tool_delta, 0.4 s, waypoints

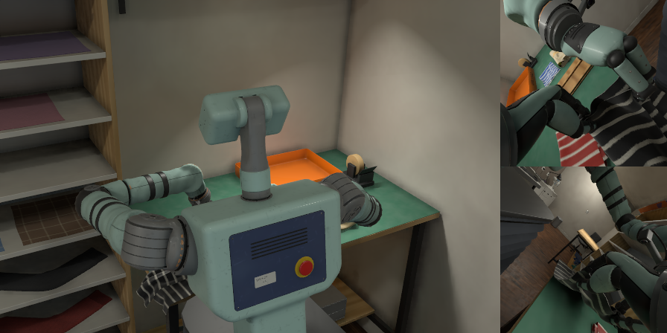R -62 924 1333, -33 93 -18, -82 -37 -44, 0, tips 12 42 103, 17 52 106, 4 53 104. L -95 921 1417, -18 98 -10, -86 -21 -46, 0, tips 13 -26 104, 17 -38 104, 3 -36 104. Base. Camera 1013, 1 44 90, 100 -2 0

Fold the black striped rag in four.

R500497502500500500500t502512494i500488496m500499499 L500498502499499500500t501484495i499510495m501504497 B500500500
